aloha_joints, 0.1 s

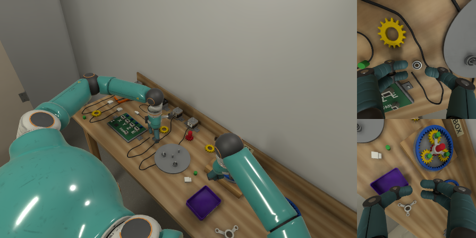R joints 105 91 -56 131 90 -88 101, 463 -251 144, 33 -1 -94, 79 -55 28, 14, tips 0 -16 129, 12 15 130, -12 15 130. L joints 96 58 -59 110 -95 96 -48, 484 132 18, 0 0 -100, -51 -86 0, 31, tips 0 24 129, 12 -23 131, -12 -23 130. Torso joints 365. Base. Camera 11 -365 782, 58 45 -68, 67 -73 9
[1.678, 1.007, -1.033, 1.912, -1.662, 1.678, -0.844, 0.24, 0.000, 0.024, 0.129, 0.012, -0.023, 0.131, -0.012, -0.023, 0.130, 1.828, 1.585, -0.972, 2.285, 1.578, -1.538, 1.757, 0.11, 0.000, -0.016, 0.129, 0.012, 0.015, 0.130, -0.012, 0.015, 0.130, 0.365, 0.000, 0.000, 0.000]

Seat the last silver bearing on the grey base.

[1.662, 0.998, -1.044, 1.905, -1.683, 1.662, -0.847, 0.24, 0.000, 0.024, 0.129, 0.012, -0.024, 0.130, -0.012, -0.023, 0.130, 1.828, 1.585, -0.972, 2.285, 1.578, -1.538, 1.757, 0.11, 0.000, -0.016, 0.129, 0.012, 0.015, 0.130, -0.012, 0.015, 0.130, 0.365, 0.000, 0.000, 0.000]
